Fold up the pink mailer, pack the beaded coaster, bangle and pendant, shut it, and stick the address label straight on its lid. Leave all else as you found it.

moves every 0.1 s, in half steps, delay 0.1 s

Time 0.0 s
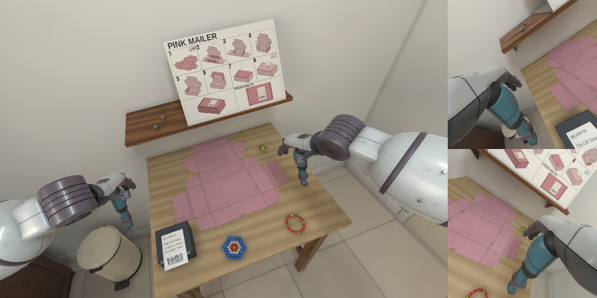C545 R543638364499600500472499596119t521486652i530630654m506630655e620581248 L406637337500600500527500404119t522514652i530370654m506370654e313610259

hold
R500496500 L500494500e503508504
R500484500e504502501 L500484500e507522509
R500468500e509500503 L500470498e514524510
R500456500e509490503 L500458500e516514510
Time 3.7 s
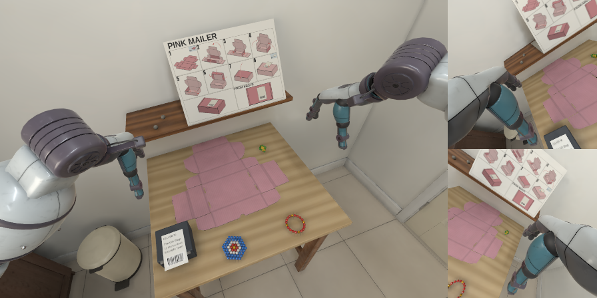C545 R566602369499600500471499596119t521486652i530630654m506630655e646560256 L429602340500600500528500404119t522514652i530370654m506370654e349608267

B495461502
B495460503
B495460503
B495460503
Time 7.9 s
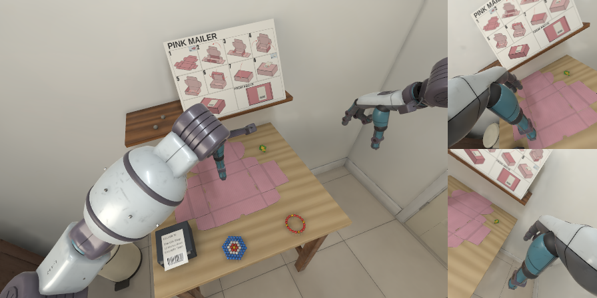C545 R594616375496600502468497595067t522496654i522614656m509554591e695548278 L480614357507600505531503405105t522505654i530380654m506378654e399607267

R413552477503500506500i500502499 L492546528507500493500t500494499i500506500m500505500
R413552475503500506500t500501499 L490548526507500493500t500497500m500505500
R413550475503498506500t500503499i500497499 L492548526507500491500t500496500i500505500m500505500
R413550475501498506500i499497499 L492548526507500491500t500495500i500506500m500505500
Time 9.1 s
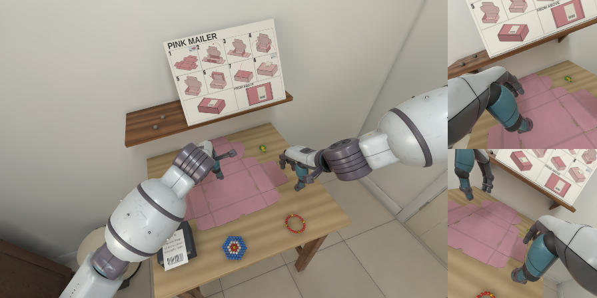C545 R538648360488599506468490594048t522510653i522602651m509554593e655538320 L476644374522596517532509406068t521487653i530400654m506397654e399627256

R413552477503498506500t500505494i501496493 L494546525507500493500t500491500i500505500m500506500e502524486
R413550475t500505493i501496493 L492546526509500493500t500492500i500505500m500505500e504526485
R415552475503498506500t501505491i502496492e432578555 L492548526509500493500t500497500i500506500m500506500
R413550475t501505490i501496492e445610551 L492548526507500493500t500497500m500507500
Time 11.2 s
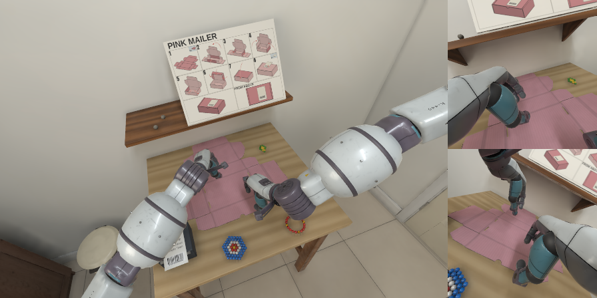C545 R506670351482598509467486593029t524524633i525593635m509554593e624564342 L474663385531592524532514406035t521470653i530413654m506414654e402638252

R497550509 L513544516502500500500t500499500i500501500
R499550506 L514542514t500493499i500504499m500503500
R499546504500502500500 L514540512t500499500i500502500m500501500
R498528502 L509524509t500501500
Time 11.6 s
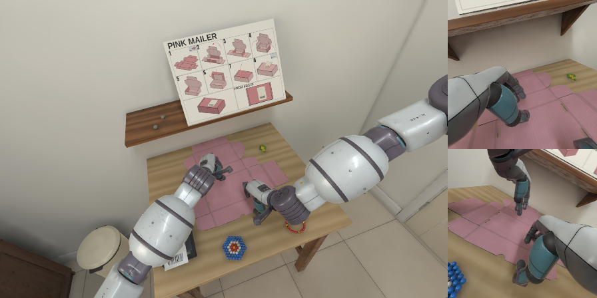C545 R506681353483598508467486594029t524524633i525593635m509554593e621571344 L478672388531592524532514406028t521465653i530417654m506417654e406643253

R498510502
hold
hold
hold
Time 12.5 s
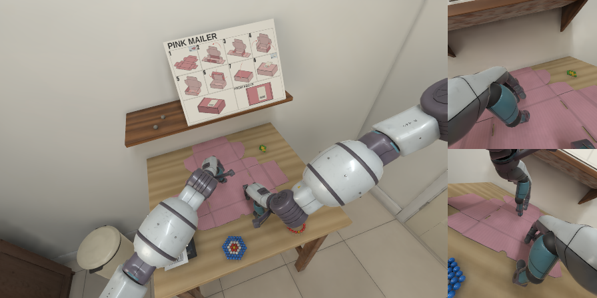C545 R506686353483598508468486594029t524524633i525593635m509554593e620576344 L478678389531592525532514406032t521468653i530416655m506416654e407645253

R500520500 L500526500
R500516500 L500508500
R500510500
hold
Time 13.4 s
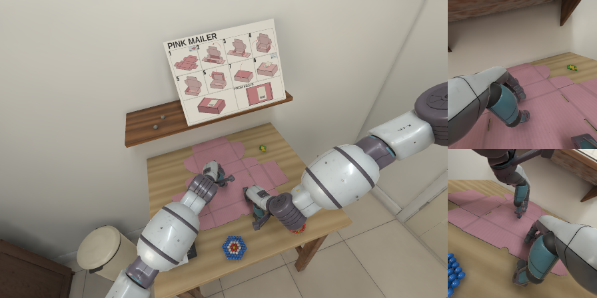C545 R505689354482598508468486594028t524524632i525593635m509554593e619579345 L478684389531592524532514406031t522468653i530416655m506416654e408648252

L500516502
R500510502t500498502 L500522502
Rt500497502 L500528502t499502500
L501534504
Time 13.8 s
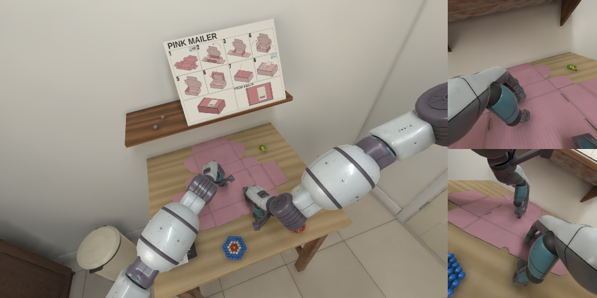C545 R505689353482598509468486594028t524525633i525593635m509554593e619579345 L478684388532592524531514406030t522467653i530416655m506416654e408648252

Rt500497503 L501538504
L501540504t497503501
Rt501496502 L503540506t497504501
L503540506t496505501
Rt501495502
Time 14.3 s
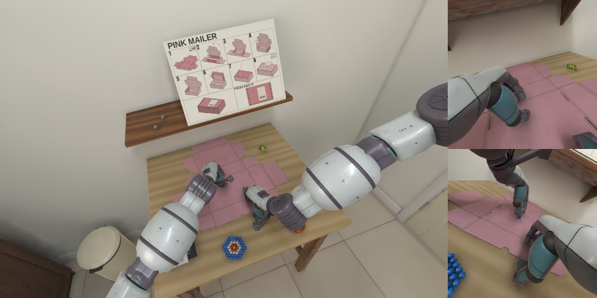C545 R505689353482598509468486594027t524526633i525593635m509554593e619579345 L478685388532592523531513406030t523466652i530416655m506416654e408648252

Lt495506502m499499501
Rt501494502
Rt500494502 L503542506t494506502
R499512506 L501546506t494507502
R498514511
R494514515t500494501 Lt494508501
R493514521
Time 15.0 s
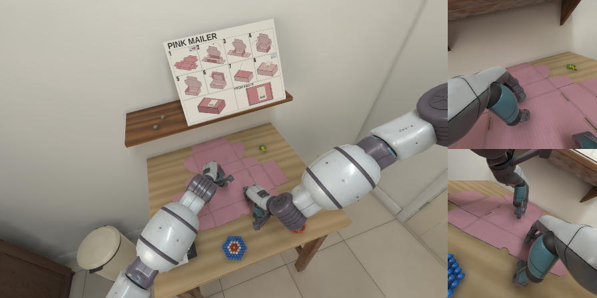C545 R505689354482598509468486594030t524523634i525593635m509554593e619579345 L478684388532592523531513406030t523466653i530416655m505416655e409648252

R494514523 Lt493509501
R494514523t501500501 Lt493509501m501499500
Rt500502501 Lt493510501
R498512512t500503501 Lt492510501
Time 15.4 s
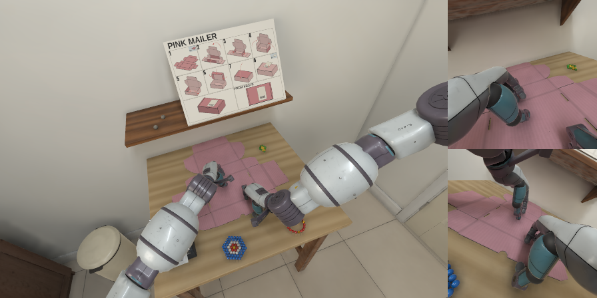C545 R504689356482598508468487594034t524519634i525593635m509554593e618578345 L478684388532592523531513406030t523466653i530416655m505416655e409648252

R500506510t500503500
R500500510t500503500 Lt492511502m500501500
R498496511t500504499
R498490512 Lt491511502
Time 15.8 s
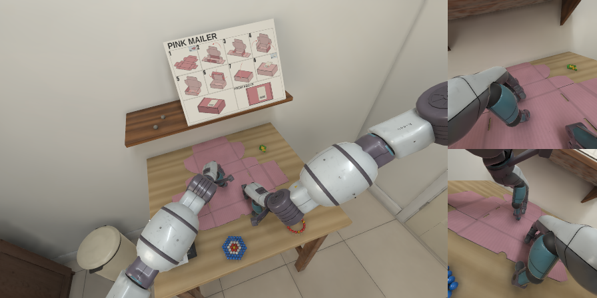C545 R504689356482598508468486594032t525521635i525593635m509554593e618578345 L478684388532592523531513406031t523467653i530416655m506415655e409648252

R496488515t499504498 Lt491511501
R495484517t499505497
R495480517
R493478521t499506496 Lt491512501
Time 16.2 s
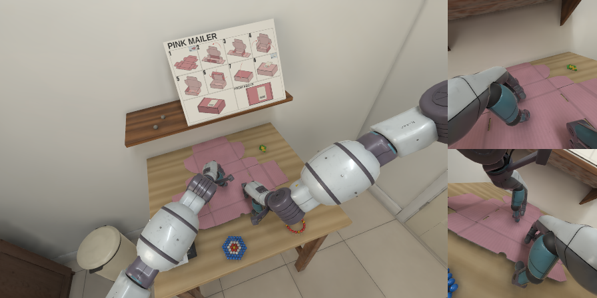C545 R504686357482598509468486594032t525521635i525593635m509554593e619576345 L478684389532592523531513406030t522466653i530416655m506416655e409648252

R494478523 Lt491513501
R495482519t500500499
R495482517t500498501 Lt491513501
R494488515
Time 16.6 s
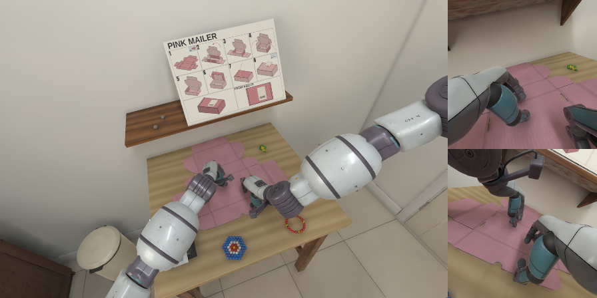C545 R503680360482598509468485594026t524526632i525593635m509554593e620572344 L478684389532592523531513406031t522467653i530416655m506416655e409648252

Rt500498501 Lt490514501
hold
R499504504
Lt490515500
R501504496
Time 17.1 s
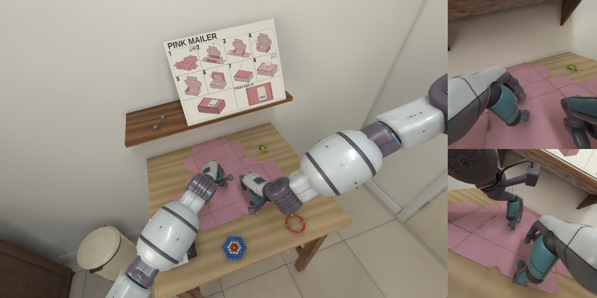C545 R503678361482598509468485594029t524523633i525593635m509554593e620570344 L478684389532592523531513406031t522467653i530416655m506416655e409648252

R507506481502500500500
R511516470504500501500
R511534468509500503500
R506546477 Lt489515502
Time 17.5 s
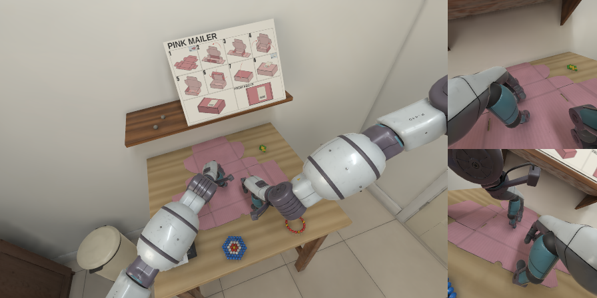C545 R505679357482598511468483593030t524523633i525593635m509554593e621572344 L478685389532592523531513406031t522468652i530416655m506416655e409648252

R501550492504500501500
R497540507
R493524519 L500548500
R490508528500500500500 Lt489516501
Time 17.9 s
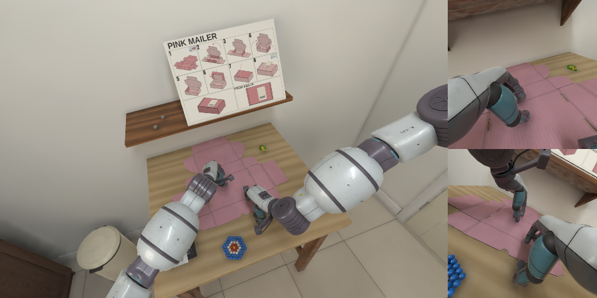C545 R506687353480597515468479593030t524523633i525593635m509554593e620580345 L478684389532592524531513406031t522468653i530416655m506416655e409648252

R487500534504500501500
R488490538511500504500
R489480534515500506500
R491472532515500504500
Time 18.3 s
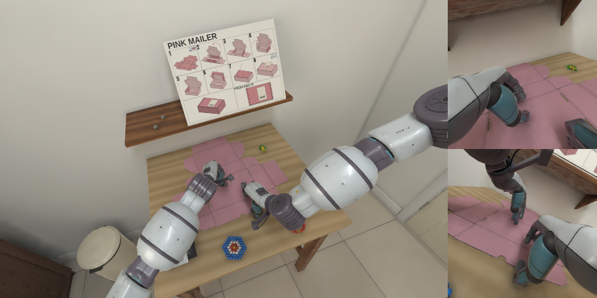C545 R503686359479596519469475592030t524523633i525593635m509554593e619580345 L478684389532592524531513406031t522467653i530416655m506416655e409648252

R489468534
R485472543498500500500
R484480551489500498500
R482490555487500496500
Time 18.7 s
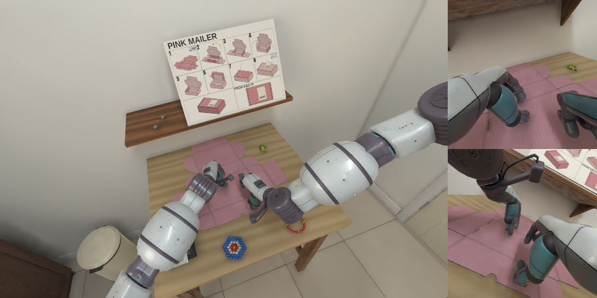C545 R501679366477594524469469590030t524523633i525593635m509554593e619577345 L478684389532592524531513406031t521467653i530416655m506416655e409648252

R481500558487500496500
R480514556487500496500e484504502
R482524553489500496500e492528503 Lt490516501
R487528545491500497500e494538503
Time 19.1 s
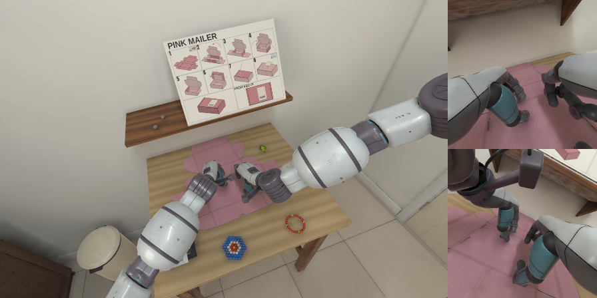C545 R497678377480597516468478592030t524523633i525593635m509554593e616573345 L478684389532592524531513406031t521467653i530416655m506416655e409648252

R492524528494500499500e500530502 Lt490515501
R497504509e506510499
R505488483e514496496
R511470470e525480494
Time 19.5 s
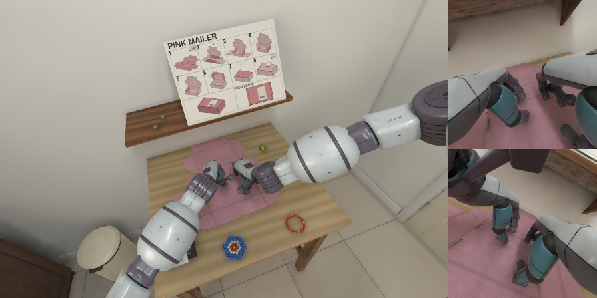C545 R496681382482598511468483593030t524523633i525593635m509554593e616578345 L478684389532592523531513406031t522467653i530416655m506416655e409648252

R519464465e527476492
R532460471498500498500e539472488
R546450481e554462481 L500548502
R568456483493500497500
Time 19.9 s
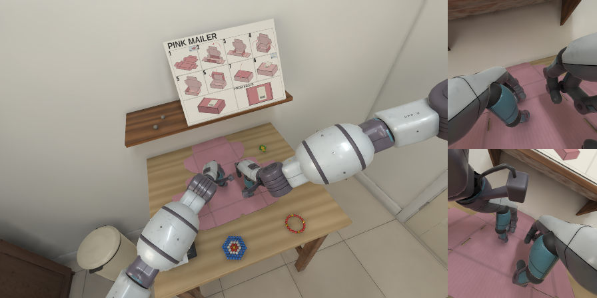C545 R500672374481597512468482593030t524523633i525593635m509554593e622573344 L478684389532592524531513406032t521468653i530416655m506416655e409647252

R582448491493500497500
R570460497494500499500
R535482501
R507500505
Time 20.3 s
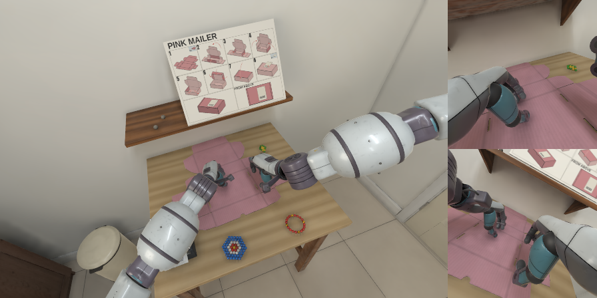C545 R515662371482598510468485594030t524523633i525593635m509554593e639565337 L478684389532592523531513406031t521467653i530416655m506416655e409648252

L498550500
hold
hold
Lt490515502
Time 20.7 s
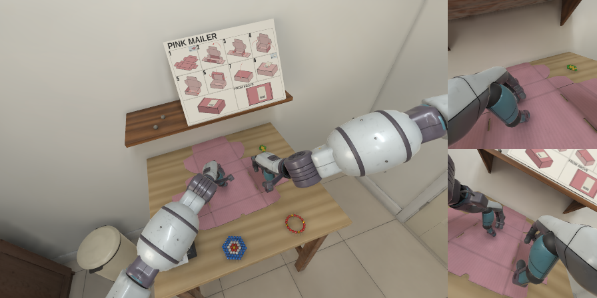C545 R516661370482598509468486594030t524523633i525593635m509554593e640565336 L478684389532592523531513406031t522467653i530416655m506416655e409648252

R498508511
R498510512
Lt490516501
hold
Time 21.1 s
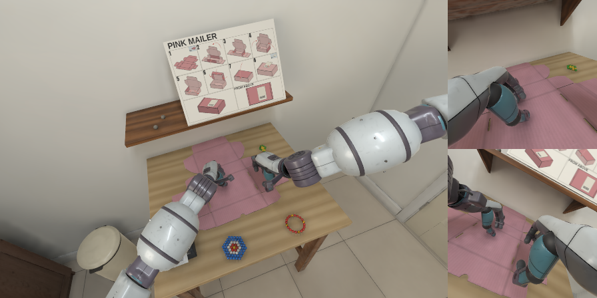C545 R516662371482598509468486594030t524523633i525593635m509554593e640565337 L478684389532592523531513406030t522467653i530416655m506416655e409648252

hold
R499506506 Lt490517501
R503504508
R510502511500500498500
R521498515501502496500
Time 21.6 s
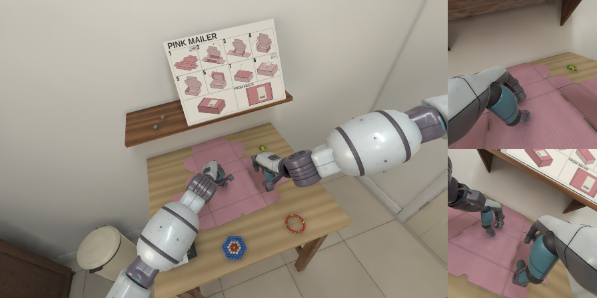C545 R517662371482598509468486594030t524523633i525593635m509554593e640565336 L478684389532592523531513406031t522467653i530416655m506416655e409648252

R529496518501502496500
R538492520501502496500
R546490523503504493500e525474482
R555488526503504491500e533468477 Lt490517500
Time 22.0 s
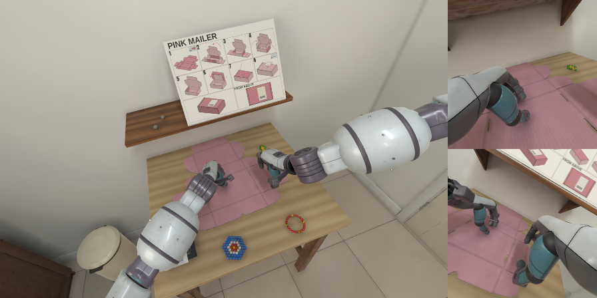C545 R523660374485598510469485594030t524523633i525593635m509554593e645563334 L478684389532592523531513406031t522467653i530416655m506416655e409648252

R561486525503504491500e540474471 Lt490518500e508520489
R569484524503504491500e546480468
R574478523505504491500e547474464
R580484520503506491500e552476459 Lt497505501i500502499
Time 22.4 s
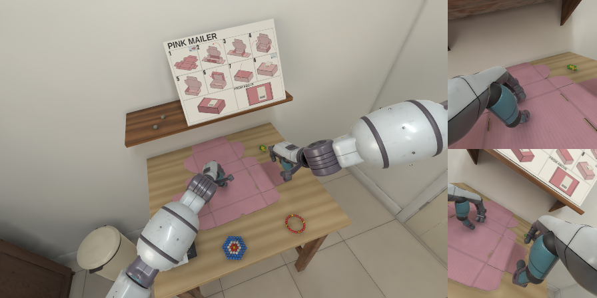C545 R537656378491599514471484594030t524523633i525593635m509554593e653557328 L478684389532592524531513406032t522468652i530416655m506416655e409648252

R584480517503506491500e557478452 Lt499497500i500504499m500502499
R585480513501506492500e555484451 Lt500492499i500507498m500504498
R585480511501506492500e557484449 Lt500490498i500508498m500506498
R584484509501508494500e556488447 Lm499508498
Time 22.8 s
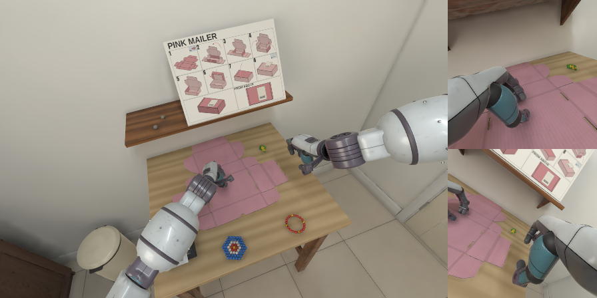C545 R555651380496598517474483595030t524523633i525593635m509554593e665554318 L478685388532592523531513406028t523465652i530420654m507414655e408648252

R583490501499506494500e558496442 L501544504m499507499
R578490494499506494500e556502443 L502542500t498499500i500500501
R573488488499506496500e555508441 L502544498t497504502i500498501m499502501
R567492485498504498500e555512439 Lt497507502i500496501
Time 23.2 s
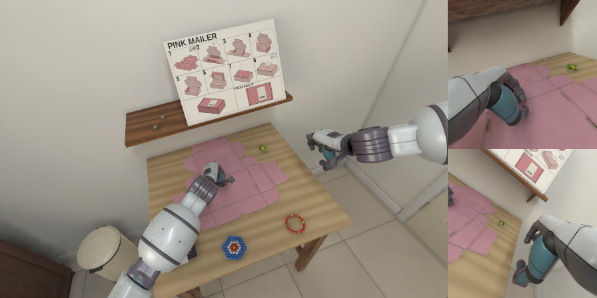C545 R573647380500598518477483596030t524523633i525593635m509554593e678553306 L478686389531592526531516406015t525457650i530425652m507417652e409649251

R560498482e553522439 L500546498t497509503i500496501m499501502
R552504482496502501500e546528444 Lt497511503i500496501
R541508477494502501500e543536449 Lt497512503i500497501m499501502
R533508477494502503500e537538452 L502548498m499500502
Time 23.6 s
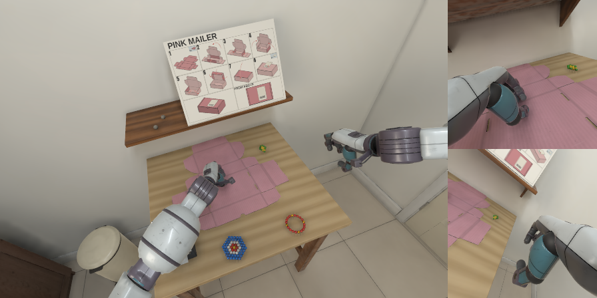C545 R586645375501599517479484596030t524523633i525593635m509554593e690558293 L478686389531591527531517406017t525457650i530421654m506417652e409649251

R523510476497500505500e537542452 Lt497513503i500498500
R514512473497498505500e532546457
R506514475495496505500e528548461
R498514476495494507500e521548466 Li500499500
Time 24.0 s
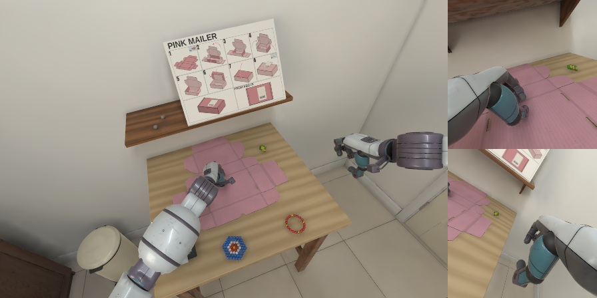C545 R592646369497599514480485597030t524523633i525593635m509554593e698568283 L478686389531591527531517406019t525457650i530418654m506417652e409649251

R492514477495494507500
R486512478497494507500 Lt497512503i500501500
R482512478497494507500 Lt497511503
R479510481497494507500
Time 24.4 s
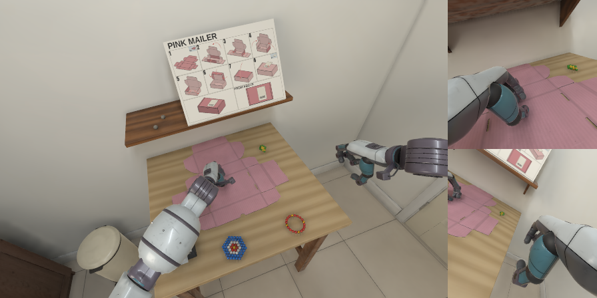C545 R591648362492599512476487596030t524523633i525593635m509554593e702579276 L478686389531591527531517406019t525457650i530418654m506417652e409649251

R477510485497492507500e504538485
R478510487497492507500e502544488 L500548498
R478508487497494507500e502542489 Lt497512503i500499500
R478506491499494504500e501536494
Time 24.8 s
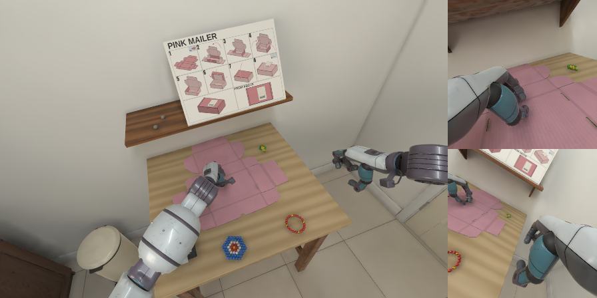C545 R587650357486599510472487595030t524523633i525593635m509554593e703587273 L478686389531591527531517406019t525457650i530419654m506417652e409649251

R481506493499496504500e499528496 L500548498493498497500
R483506497499496504500e499524496
R488506498e500514498
Re502508498 L502548498i500501500
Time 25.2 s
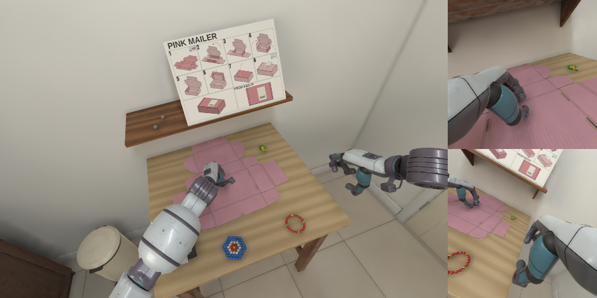C545 R583650355483598509469486594030t524523633i525593635m509554593e703594272 L478686389531591527531517407019t525457650i530418654m506417652e409649251

R495504505 Lt497511503
hold
hold
Lt497512503i500499500
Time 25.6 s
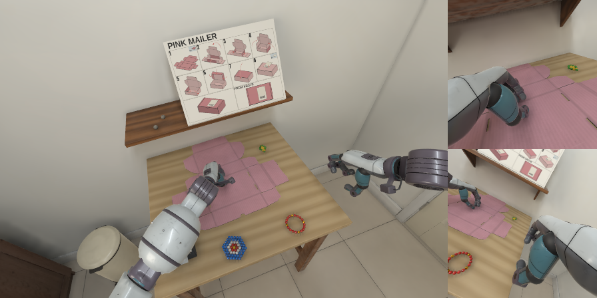C545 R582650354482598509468486594030t524523633i525593635m509554593e703595272 L478686389531591527531517407019t525457650i530419654m506417652e409649251

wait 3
R497502505
Lt497511503i500501500
hold
hold
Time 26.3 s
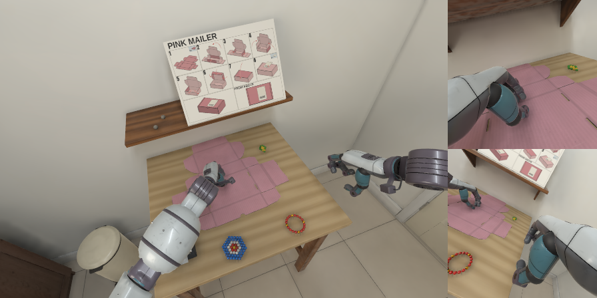C545 R582650354482598509468486594030t524523633i525593635m509554593e703595272 L478686389531591527531517407019t525457650i530419654m506417652e409649251

hold
R497506507 Lt497512503i500499500
R497508509
R500512510498502500500
R500516510498504502500
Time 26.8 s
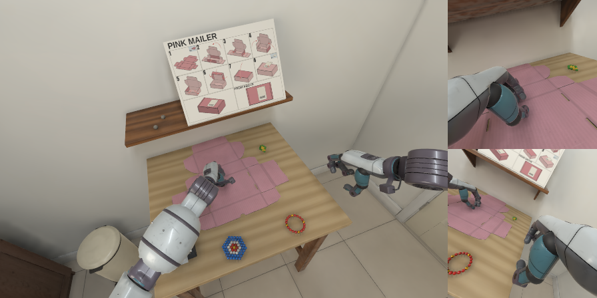C545 R582650354482598509468486594030t524523633i525593635m509554593e703596272 L478686389531591527531517407019t525457650i530418654m506417652e409649251

R498518511498506502500 Li500501500
R496520513498506502500 Lt497511503
R494524513496506503500e492544501
R490528514496508503500e489546506
